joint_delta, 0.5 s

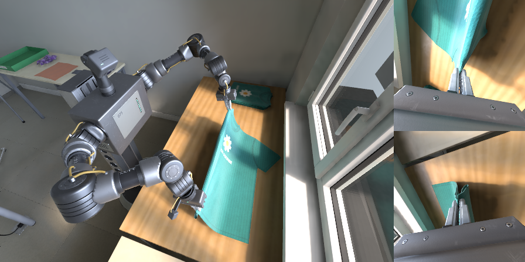R joints 121 37 -117 95 -71 11 56, 609 -306 225, 27 1 -96, -96 -2 -27, 4. L joints 121 40 -116 98 -73 9 58, 598 324 225, 28 1 -96, -96 -2 -28, 4. Torso joints 641. Base. Camera 712 -529 963, -24 62 -75, 94 33 -3

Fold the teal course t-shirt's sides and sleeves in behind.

R508465501404503516445502 L516461488408510517453499 B500500500
